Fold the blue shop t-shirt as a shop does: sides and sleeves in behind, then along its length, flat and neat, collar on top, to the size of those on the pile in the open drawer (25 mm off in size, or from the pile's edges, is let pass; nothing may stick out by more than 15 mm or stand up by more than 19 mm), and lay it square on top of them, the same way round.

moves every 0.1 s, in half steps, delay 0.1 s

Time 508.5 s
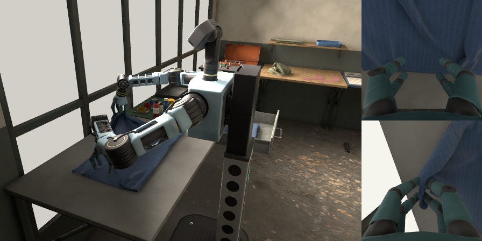C524 R407665640479597515580526446000t519492632i519508632m481506633r481491633e495606640 L413680519501600499594498465064t519541631i519461632m481462632r481539632e451621454

L437500525t500499500i500501500m500502500r500499500
L436502524t500500501m500498500e475496555
L434504526501498503500t500498500i500503500m500503500r500497500
L433504525t500492499i500512498m500512498r500488498
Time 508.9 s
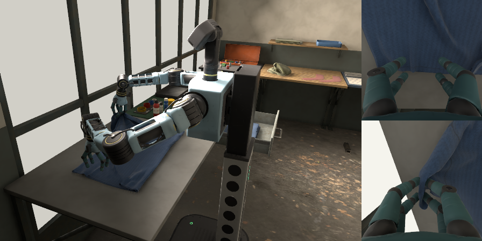C524 R407665640479597515580526446000t519492632i519508632m481506633r481491633e495605640 L403680523502600499594498466060t519539631i519462631m481463631r481538631e447621463

L434506526499498502500t500495500i500505500m500504500r500495500
L438508523t500497500i500504500m500504500r500496500
L441508523t500491499i500513498m500513498r500487498
L448510520t500498500i500503500m500503500r500497500
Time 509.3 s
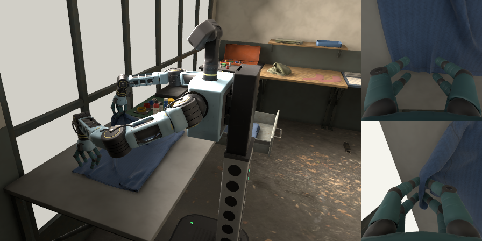C524 R407665640479597515580526446000t519492632i519508632m481506633r481491633e495605640 L392681527502600499594498467047t519533631i519469631m481470631r481530631e444620473

L454510517500498500500t500493499i500510498m500509498r500490498
L464510514t500501501i500496501m500495501r500505501
L471512511r500505501
L479512510i500494501
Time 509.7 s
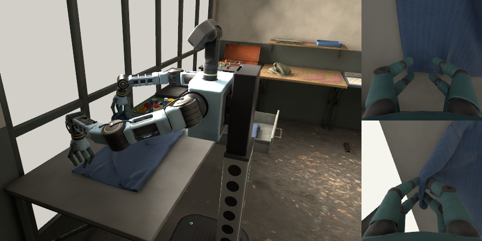C524 R407665640479597515580526446000t519492632i519508632m481506633r481491633e495605640 L385683530502600499595497468036t519528631i519475630m481475630r481525630e443619483

L484514506
L488518504500500500500
L493522503
L494524501498500499500
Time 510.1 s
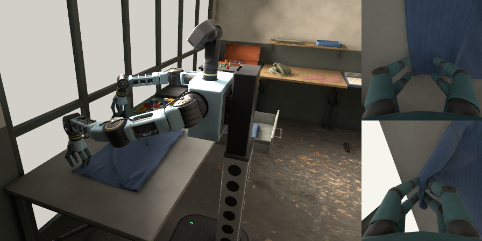C524 R407665640479597515580526446000t519492632i519508632m481506633r481491633e496605640 L382686531503600499595497468042t519529631i519471631m481471631r481529631e443619488

L497524501
L499524502
L500520500500500500500
hold
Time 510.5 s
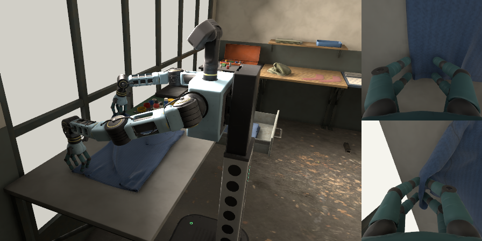C524 R407665640479597515580526446000t519492632i519508632m481506633r481491633e495605640 L381690532503600498595496468042t519529631i519471631m481471631r481529631e443620493

hold
hold
Lt500499500i500499501
hold
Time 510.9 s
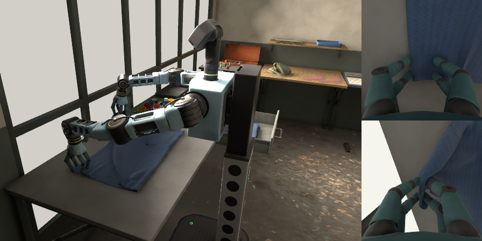C524 R407665640479597515580526446000t519492632i519508632m481506633r481491633e495605639 L381690532503600499595497468041t519530631i519472631m481472631r481529631e443620493

Lm500499501
L506506499t500497499i500502500m500502500r500497499
L508504498t500492498i500510498m500511498r500488498
L509502497t500486496i500520494m500521494r500479494
L513502495t500480493i500531488m500531488r500470488
L513500495t500482494i500525489m500525489r500475489
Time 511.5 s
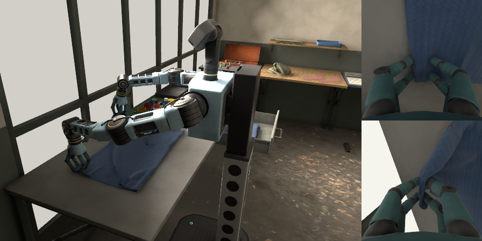C524 R407665640479597515580526446000t519492632i519508632m481506633r481491633e495605639 L381691532503600499595497468018t519519628i519485628m481485628r481515628e443621492

L512498496t500491498i500512496m500511496r500488496
L512498496t500496500i500505500m500507498r500492498
L512502496t500500502i500498502m500501501r500498501
L512504496t500505504i500491505m500494504r500506504
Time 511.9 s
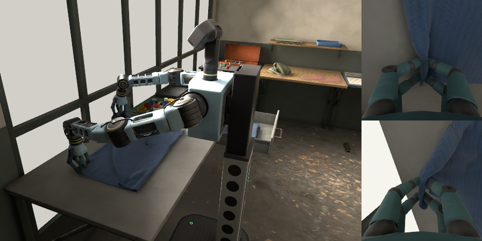C524 R407665640479597515580526446000t519492632i519508632m481506633r481491633e496605640 L383691531503600499595497468001t519512627i519494625m481492626r481509627e444621489

L512504496t500507503i500487505m500490504r500510504
L511504495t500506503i500491505m500493504r500507504
L511506495i500495502m500496502r500506503
L511506495t500501501i500501500m500501500r500501501
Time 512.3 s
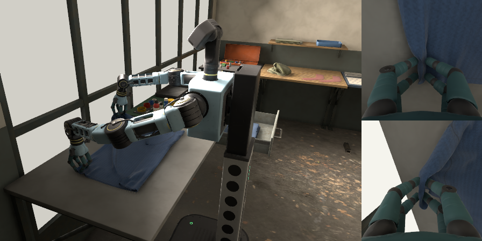C524 R407665640479597515580526446000t519492632i519508632m481506633r481491633e495605640 L384690531503600499595497468014t519515630i519485630m481484630r481514630e444622487

L509506494t500491497i500516494m500516494r500486495
L509504494t500482492i500529485m500529485r500473486
Lt500475485i500537474m500537474r500464474
L505502496t500477487i500532476r500466475
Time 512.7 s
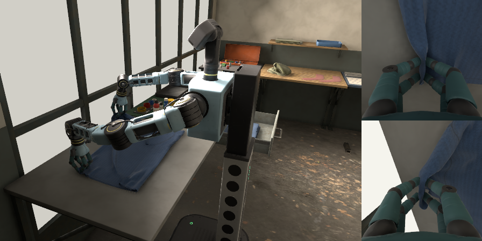C524 R407665640479597515580526446000t519492632i519508632m481506633r481491633e495605639 L385691530503600499594496467000t519510628i519493628m481491628r481508628e444622485

Lt500478487
hold
L504502498
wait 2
R506498499498498499500 L501500498501502498500
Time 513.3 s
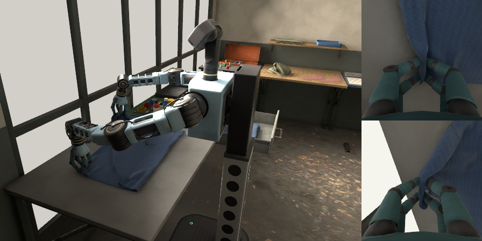C524 R407665640479597515580526446000t519492632i519508632m481506633r481491633e495605640 L385691530503600499595497468000t519509628i519494628m481492628r481508628e444622485

R510496500 L500496500
R513494502497498498500 L497494501
R516492501498496496500 L497490501
R518492502496496495500 L497488501
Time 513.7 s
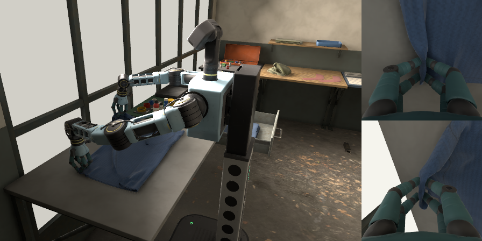C524 R409664640480597513581524446000t519492632i519508632m481506633r481491633e496605641 L385690530504600499594496467000t519509628i519494628m481492628r481508628e444622486

R519492501496494495500 L497486501
R523490498496494495500 L497486501
R526488498497494493500 L500486500
R528486497496492492500 L503484499
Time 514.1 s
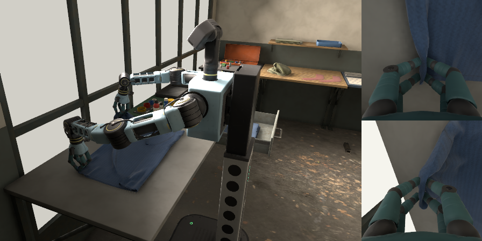C524 R412663640482598511583521449000t519492632i519508632m481506633r481491633e498605643 L384688531504600499594496467000t519509628i519494628m481492628r481508628e443621487

R528484497496492492500 L504482498
R532482495496490492500 L508482496
R533482494496488492500 L510482492501500503500
R535482495496486492500 L514480493
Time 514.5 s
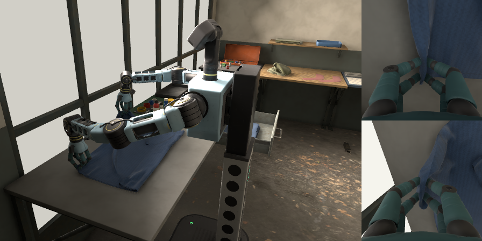C524 R416661640486599508586516452000t519492632i519508632m481507633r481491633e501604645 L384686530504600499594496467000t519509628i519494628m481492628r481508628e443620484

R536482493496486492500 L516480491502500504500
R537484491496486492500 L518482491502500504500
R537484491496486492500t499532478 L518484491
R538486490497484491500 L521486490502500504500
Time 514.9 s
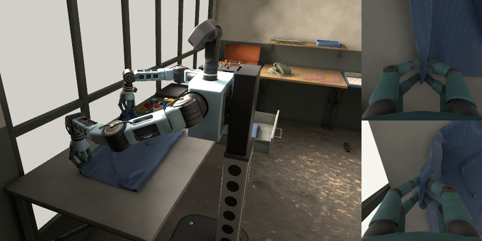C524 R422658639489599505590512459000t519492632i519508632m481507633r481491633e504603648 L386683529501600500594499467000t519509628i519494628m481492628r481508628e444621479

R538486490497482491500 L521486490502500504500
R539488488497482491500 L521488490501500506500
R538488487497482491500 L521490490501500506500
R538490487497482491500 L522490488501500506500
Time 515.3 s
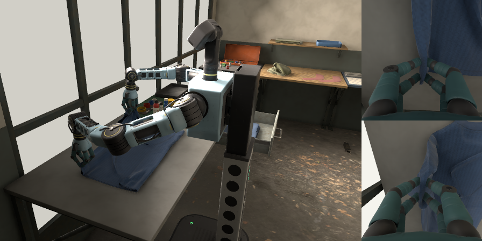C524 R427657637493600502594507467000t519492632i519508632m481507633r481491633e507602651 L389681528498600501594502467000t519509628i519494628m481492628r481508628e445621473

R537492489498482489500 L524490490501500506500
R537494489497482491500 L524492490504500505500
R535496487497482491500 L524494490504500505500
R534498489498482492500 L524494490504500505500
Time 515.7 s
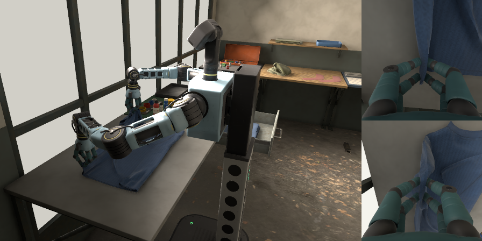C524 R433656635499600500597501477000t519492632i519508633m481507633r481491633e509602652 L393680526495600502594505467000t519509628i519494628m481492628r481508628e446621467

R532500488500482493500 L523494491503500507500
R531504490500482493500 L520496492501500506500
R529506489499482494500 L519498493501500506500
R527508489499482494500 L516500494501500506500
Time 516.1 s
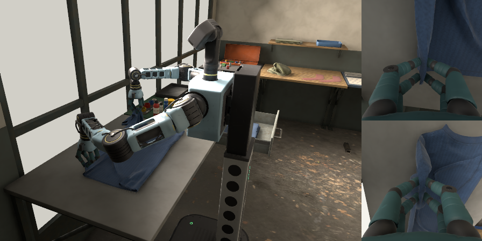C524 R438656633502600500599498486000t519493632i519508633m481507633r481491633e511602654 L396679525492600503594509467000t519509628i519494628m481492628r481508628e448622463

R526508491499484494500 L514500493
R524510492499484494500 L513500495502500504500
R523510491499486494500 L513500495502500504500
R520512492499486497500 L512502496504500505500
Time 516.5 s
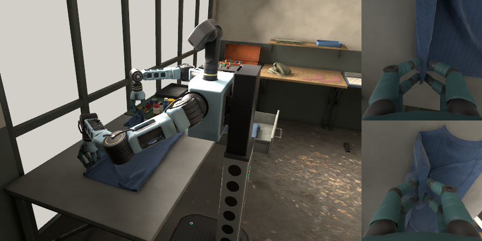C524 R441658632505600500600495495000t519493632i519508633m481507633r481491633e512603655 L397680524489599504594511467000t519509628i519494628m481492628r481508628e449622460

R520512492499488497500 L511502495
R519510493499488497500 L508502496501500506500
R516510494499490497500 L508502496
hold
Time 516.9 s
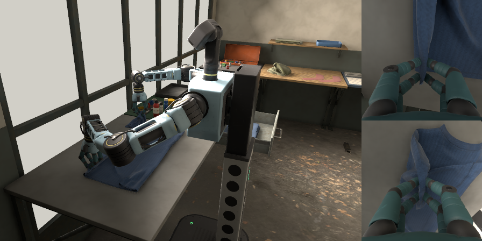C524 R444660631507600500600493502000t519493632i519508633m481507633r481491633e513603655 L399680524487599505593514467000t519509628i519494628m481492628r481508628e450622458

L504500498
R503500499500498500500
hold
L503498499
hold
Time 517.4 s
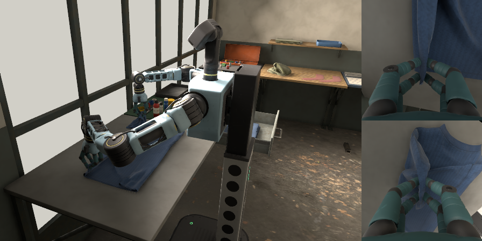C524 R444660631507600500600493503000t519493632i519508633m481507633r481491633e513604655 L399680523486599505593515467000t519509628i519494628m481492628r481508628e450622458

L503498499502500501500
hold
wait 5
R503498499497500501500 L500498500
R506496499492498502500 L498498499
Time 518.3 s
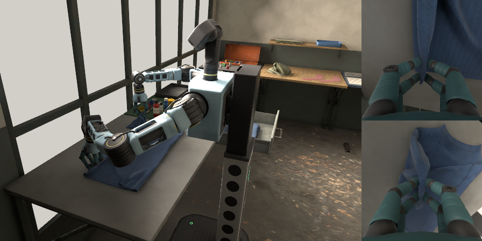C524 R444660631507600500600493503000t519493632i519508633m481507633r481491633e513604655 L399680523486599506593515467000t519509628i519494628m481492628r481508628e450622457

R506496499487498501500 L497498498
R506494499484498502500 L495498497
R506494499482498502500 L495496497
R504492501479496503500 L493496496
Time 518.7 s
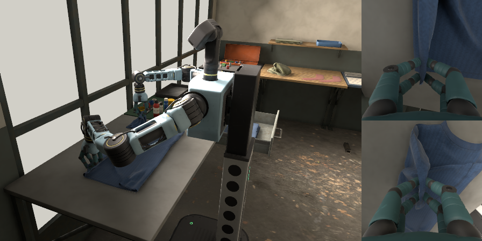C524 R445660630507600493600494505000t519493632i519508633m481507633r481491633e515604656 L398680523486599506593515467000t519509628i519494628m481492628r481508628e450622457

R506492499477496502500 L493496496
R507492500476496500500 L493496496499500502500
R507492500473496501500 L494496494
R507492500471496500500 L494496494501500503500
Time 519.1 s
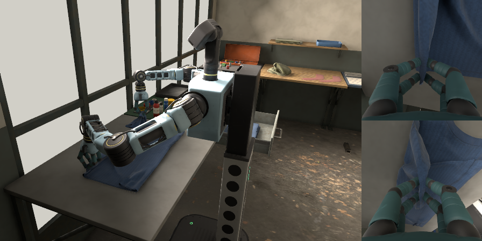C524 R445659630506598481600495507000t519493632i519508633m481507633r481491633e517605658 L397680523486599505593515467000t519509628i519494628m481492628r481508628e450622458

R507494497470496501500 L496496492
R507494497470496501500 L496498492
R507494497471496500500 L497498493
R507494500471496500500 L498498492
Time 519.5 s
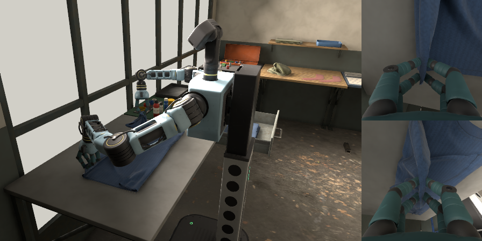C524 R446658629506594466599497510000t519493632i519508633m481507633r481491633e519607658 L396679522485599506593516467000t519509628i519494628m481492628r481508628e450621457

R507494500471496500500
R507494500471496500500 L500498493501500503500
R506494499473496501500 L500498493
R507496497476496500500 L500498493
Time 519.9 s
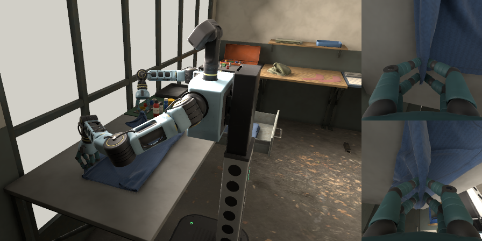C524 R447657629507587452599499512000t519493632i519508633m481507633r481491633e520609658 L395679521484599506593517467000t519509628i519494628m481492628r481508628e451621456

R505496496478496500500 L499498494m500534475
R505496496479496498500 L499498494
R504498498481496499500
R506498499484498499500 L501498496
